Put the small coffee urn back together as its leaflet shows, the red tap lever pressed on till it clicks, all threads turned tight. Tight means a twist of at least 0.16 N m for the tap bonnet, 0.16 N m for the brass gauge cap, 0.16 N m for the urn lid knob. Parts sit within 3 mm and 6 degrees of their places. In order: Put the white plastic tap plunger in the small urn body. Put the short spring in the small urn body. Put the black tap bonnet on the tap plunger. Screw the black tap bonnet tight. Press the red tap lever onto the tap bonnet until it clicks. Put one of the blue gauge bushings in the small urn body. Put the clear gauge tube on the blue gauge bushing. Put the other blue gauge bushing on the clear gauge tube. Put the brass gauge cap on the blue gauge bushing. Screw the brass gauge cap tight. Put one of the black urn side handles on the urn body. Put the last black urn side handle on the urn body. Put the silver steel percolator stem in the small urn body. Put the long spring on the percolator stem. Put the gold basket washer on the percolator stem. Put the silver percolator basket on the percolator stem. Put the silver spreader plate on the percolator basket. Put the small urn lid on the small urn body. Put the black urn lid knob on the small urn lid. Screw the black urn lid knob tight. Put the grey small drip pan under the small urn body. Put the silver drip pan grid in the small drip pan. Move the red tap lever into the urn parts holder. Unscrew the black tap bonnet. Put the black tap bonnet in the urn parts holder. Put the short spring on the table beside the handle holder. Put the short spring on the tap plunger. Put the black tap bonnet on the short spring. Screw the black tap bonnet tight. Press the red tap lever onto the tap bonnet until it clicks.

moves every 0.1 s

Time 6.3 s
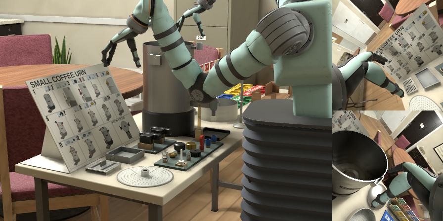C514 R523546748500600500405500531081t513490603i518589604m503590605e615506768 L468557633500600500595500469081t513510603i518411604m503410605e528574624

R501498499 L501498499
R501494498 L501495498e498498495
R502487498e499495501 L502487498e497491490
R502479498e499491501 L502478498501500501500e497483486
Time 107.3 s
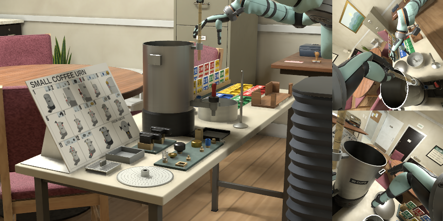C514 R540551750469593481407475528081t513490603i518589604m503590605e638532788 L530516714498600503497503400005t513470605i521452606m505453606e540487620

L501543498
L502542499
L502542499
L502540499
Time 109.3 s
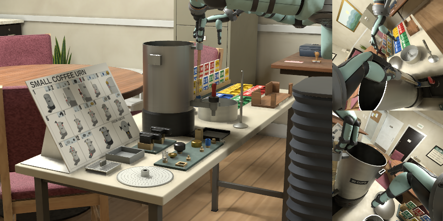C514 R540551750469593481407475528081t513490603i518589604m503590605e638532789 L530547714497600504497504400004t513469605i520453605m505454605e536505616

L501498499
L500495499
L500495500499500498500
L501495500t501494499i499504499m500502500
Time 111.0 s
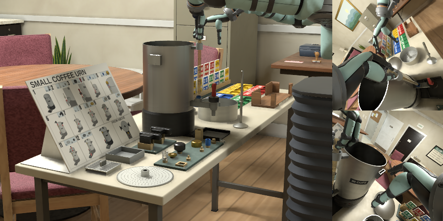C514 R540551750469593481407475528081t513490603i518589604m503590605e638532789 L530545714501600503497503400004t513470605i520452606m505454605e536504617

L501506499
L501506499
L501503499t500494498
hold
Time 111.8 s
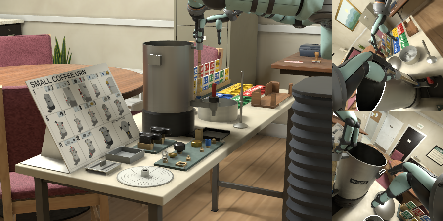C514 R540551750469593481407475528081t513490603i518589604m503590605e638532789 L530548714501600503497503400005t513470605i521452606m505454606e536505617

Lt500501500i500499500
Lt500502500i500498500m500498500
Lt500503500i500497500m500497500
Lt500505500i500494500m500492500
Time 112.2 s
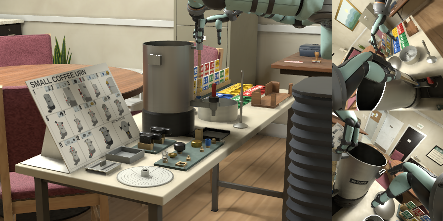C514 R540551750469593481407475528081t513490603i518589604m503590605e638532789 L530548714501600503497503400010t513473605i521449606m505451606e536505617

Lt500510500i500490500m500488500
Lt500508500i499492500
hold
hold
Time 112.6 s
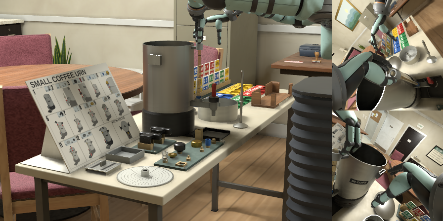C514 R540551750469593481407475528081t513490603i518589604m503590605e638532789 L530548714501600503497503400028t513481605i520440606m505440606e536505617

hold
hold
hold
L502497498
L505489494500502500500
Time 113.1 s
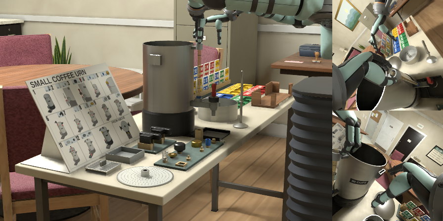C514 R540551750469593481407475528081t513490603i518589604m503590605e638532789 L530548714501600503497503400029t513481605i520440606m505440606e536505617

L509484488500505500500
L515497476499509500500
L518517464499512500500
L514532463499511500500
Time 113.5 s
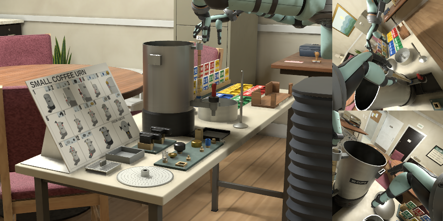C514 R540551750469593481407475528081t513490603i518589604m503590605e638532789 L535548704500600502485502401029t513481605i520440606m505440606e537506608

L508541467499508500500
L504546472499505500500
L502548475499504499500
L501548476499503499500e505522486
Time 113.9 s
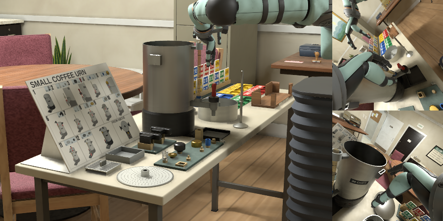C514 R540551750469593481407475528081t513490603i518589604m503590605e638532789 L537568691501600501476502403029t513481605i520440606m505440606e539517597

L500549477499503500500
L499548477
L499548477500502501500
L500548477500503501500
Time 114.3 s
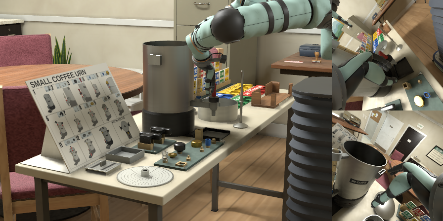C514 R540551750469593481407475528081t513490603i518589604m503590605e638532789 L536590681500600501472501404029t513481605i520440606m505440606e542527590

L500548477499503500500
L499547478499502500500
L499545479500502501500
L500537482500502501500
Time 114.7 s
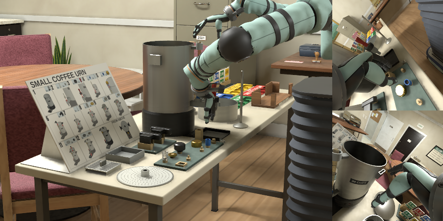C514 R540551750469593481407475528081t513490603i518589604m503590605e638532789 L536612671500600500468501405029t513481605i520440606m505440606e547539587

L501526487
L500513493
hold
L501498500499501500500
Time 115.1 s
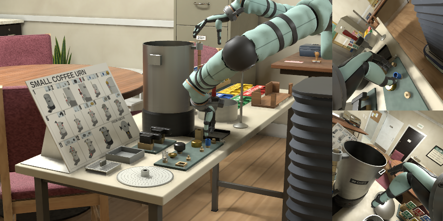C514 R540551750469593481407475528081t513490603i518589604m503590605e638532789 L535620667500600500467500405029t513481605i520440606m505440606e549543586

hold
L501498500500500500500
L501500500
L501506500
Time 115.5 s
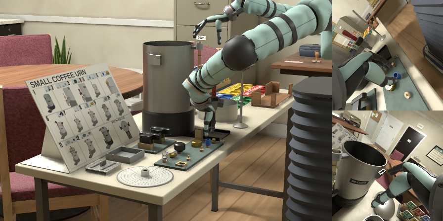C514 R540551750469593481407475528081t513490603i518589604m503590605e638532789 L535620668500600500467500406029t513481605i520440606m505440606e549543586

L501512500501499501500
L501513500
L501512500
L501507500
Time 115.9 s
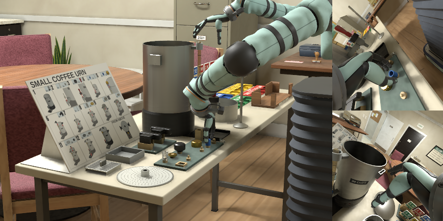C514 R540551750469593481407475528081t513490603i518589604m503590605e638532789 L535626668500600501467501406029t513481605i520440606m505440606e550547587

hold
hold
Lt500495500i500505500m500504500
Lt500493500i500507500m500506500
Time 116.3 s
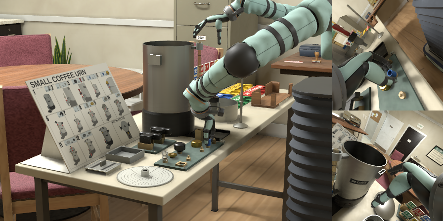C514 R540551750469593481407475528081t513490603i518589604m503590605e638532789 L535627668500600501467500405025t513479605i520442606m505442606e550548588

Lt500493500i500507500m500506500
Lt500494499i500507499m500506499
Lt500494499i500507499m500506499
Lt500495500i500506500m500506500
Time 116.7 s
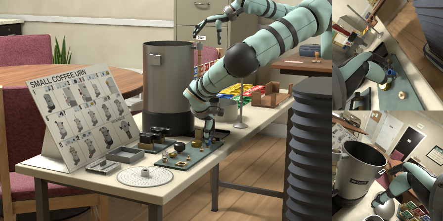C514 R540551750469593481407475528081t513490603i518589604m503590605e638532789 L535627668500600501467500405012t512474605i520449606m505449605e550548588

Lt500501500i500501500m500503500
Lt501496498i499502499m500501499
Lt501490497i499503498m500502498
Lt501488496i499504498
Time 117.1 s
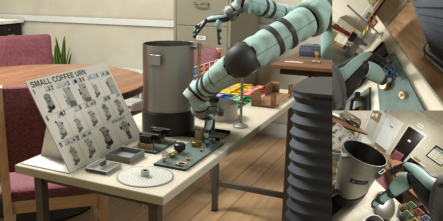C514 R540551750469593481407475528081t513490603i518589604m503590605e638532789 L535627668500600501467500405011t513473604i520450605m505449605e550548588

Lt501490497
Li499505498m500504498
hold
hold
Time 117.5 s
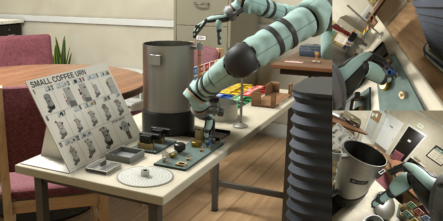C514 R540551750469593481407475528081t513490603i518589604m503590605e638532789 L535627668500600501467500405011t512473604i520450605m506449605e550548588

hold
hold
L501498501
hold
hold
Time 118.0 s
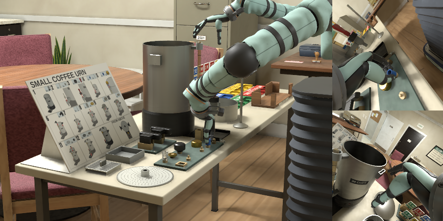C514 R540551750469593481407475528081t513490603i518589604m503590605e638532789 L535627668500600501467500405011t512473604i520450605m506449605e550548588

L501486501
L501471503e493481497
L500461509e489476501
L500456516t501489497i499506499m499504499
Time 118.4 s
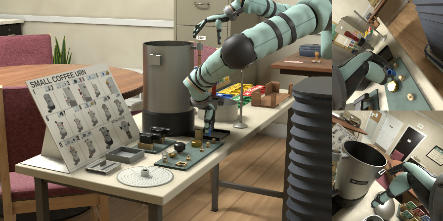C514 R540551750469593481407475528081t513490603i518589604m503590605e638532789 L535616670499600501468500405011t512473604i520450605m506449605e547540587

L500454520
L500452522
L500452523m500505498
L500452523
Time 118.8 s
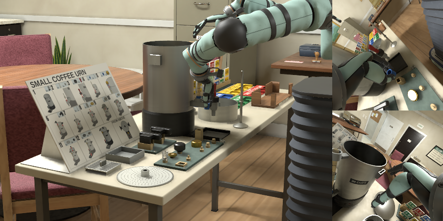C514 R540551750469593481407475528081t513490603i518589604m503590605e638532789 L535596680499600500467500405010t512472604i520450606m505449605e543530591

L500453523
L500453523
L500452523
L500452523e493476519
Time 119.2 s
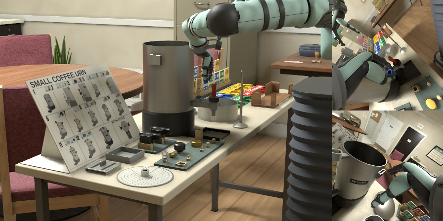C514 R540551750469593481407475528081t513490603i518589604m503590605e638532789 L534575690500600500467500405010t512472604i520450606m505449605e539521598

L500453523e494475520
L499454523
L498455525
L497455527
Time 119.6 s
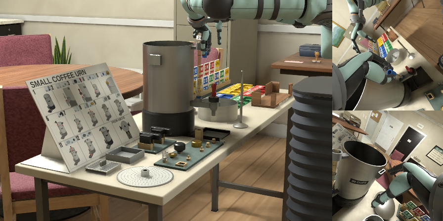C514 R540551750469593481407475528081t513490603i518589604m503590605e638532788 L533555701500600500467500406010t512472604i520450606m505449605e536510608

L495458530
L494465531
L495485523501500501500
L496502513
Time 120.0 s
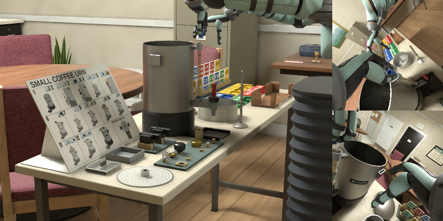C514 R540551750469593481407475528081t513490603i518589604m503590605e638532788 L531542713500600500467500406010t512472604i520450606m505449605e536505621

L498505505
hold
hold
L501499499
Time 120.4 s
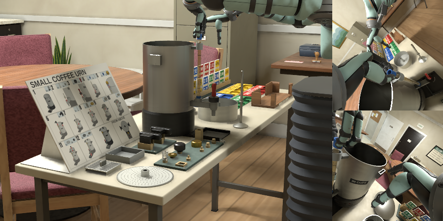C514 R540551750469593481407475528081t513490603i518589604m503590605e638532788 L530543715499600501467501406010t512472604i520450606m505449605e536506622

L501500499
L501502498503500497500
L501504496505500494500
L501506496503500495500
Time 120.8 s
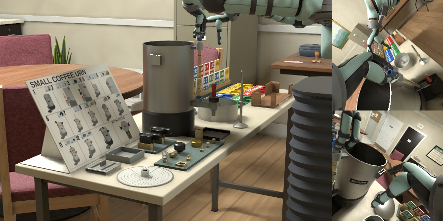C514 R540551750469593481407475528081t513490603i518589604m503590605e638532788 L530545714504600505467506406010t512472604i520450606m505449605e536509620

L500507498
L501507499t502490497i499507497
L501506500
hold
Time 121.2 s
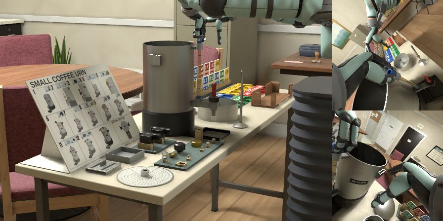C514 R540551750469593481407475528081t513490603i518589604m503590605e638532788 L530548714506600505467507406010t512472604i520450605m505449605e536511620

hold
hold
L501500499t501495499i499503499m500502499
Lt499500500i500501500m500501500
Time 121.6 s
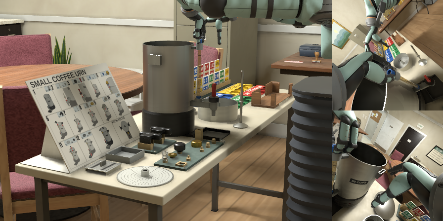C514 R540551750469593481407475528081t513490603i518589604m503590605e638532788 L530548714505600505467507406011t512473604i520450605m505449605e536511620

Lt500501500i500499500m500499500
Lt500502500i500498500m500498500
Lt500502500i500498500m500497500
Lt500502500i500497500m500496501
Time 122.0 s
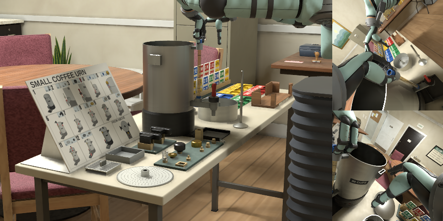C514 R540551750469593481407475528081t513490603i518589604m503590605e638532788 L530548714505600505467507406015t512475604i520448605m505448604e536511620

Lt500507500i500493500m500491501
Lt501508500i500493500m500490501
Lt501505500m500490501
Lt500501500m500498500
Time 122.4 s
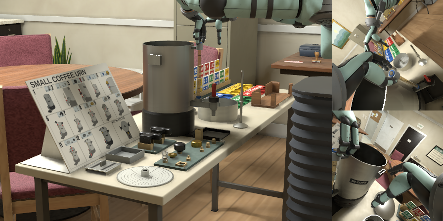C514 R540551750469593481407475528081t513490603i518589604m503590605e638532788 L530549714506600505467507406030t513482604i520441605m505438605e536511620

Lt500499500m500501500
Lm500503500
R500497500500498500500 L501492497
R498495502500492500500 L501481494500498500500
R497493503500487500500 L501483484500494500500t500506500i500494500m500495500
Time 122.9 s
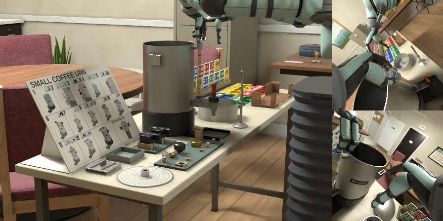C514 R539550751471593480406475522081t513490603i518589604m503590605e639531789 L530545713506600505469507405028t513481604i520440605m505440605e536509619

R497491504500485500500 L501496469499488501500t500510500i500490500m500490500e502489466
R496490504500485500500 L500511460499483501500e505492456
R496490503500485500500 L500524460499482500500
R496491503500486501500 L500533465499484500500
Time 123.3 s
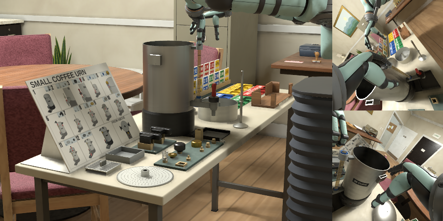C514 R537547753476594474403475500081t513490603i518589604m503590605e638528789 L530549698503600505491506401046t513490604i520431605m505431606e538506601

R496493504500487501500 L499540471498485500500
R497494504500491500500 L499544477498486500500
R500497502500496500500 L500546481499487500500
L500547482499487500500
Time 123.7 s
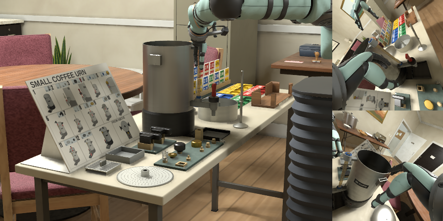C514 R536545754480593470404475487081t513490603i518589604m503590605e636528789 L529569687502600504513504401048t513491604i520431605m505430605e541512591

L500547482499488501500
R501498499 L500547482499488501500
L500547483499488501500
L499548483499488501500
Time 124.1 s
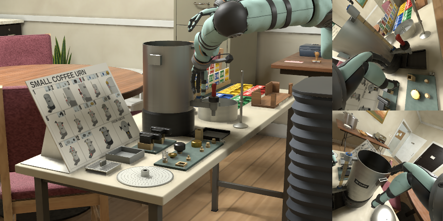C514 R536545754480593471404475487081t513490603i518589604m503590605e636528789 L528591679501600503532502405048t513491604i520431605m505430605e543523587

L499548483498487501500
L499547483498487501500
L499547483499488501500
L499541485499489501500
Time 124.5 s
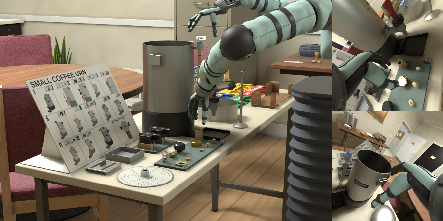C514 R536545754480593471404475487081t513490603i518589604m503590605e636528789 L527613672501600501549500413048t513491604i520431605m505430605e548538584

L500531488499492501500
L500519493500495501500
L500507497
hold
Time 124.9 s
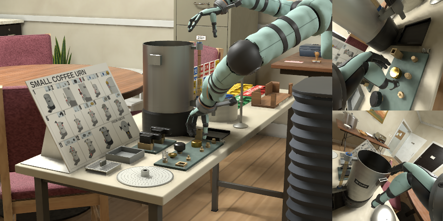C514 R536545754480593471404475487081t513490603i518589604m503590605e636528789 L527623668500600500556500417048t513491604i520431605m505430605e551545583

hold
L499505504
L497511508499499500500
L497514505
